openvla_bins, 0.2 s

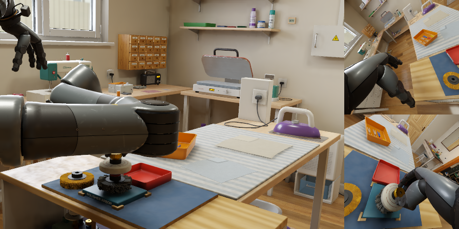R -157 101 1060, -5 98 18, 84 -6 54, 27, tips 16 25 123, 26 69 124, 6 68 124, -13 40 61. L -423 -144 1139, -4 98 19, -30 17 -94, 96, tips 17 13 122, 29 -106 123, 6 -107 125, -18 -107 121. Camera 1291, 4 -98 -19

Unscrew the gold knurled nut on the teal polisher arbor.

128 129 128 129 114 125 33 128 127 129 128 128 128 128 128 128 128 128 127 128 128 128 128 128 128 255 128 128 128 128 128 128 128 128 128 128 128 128
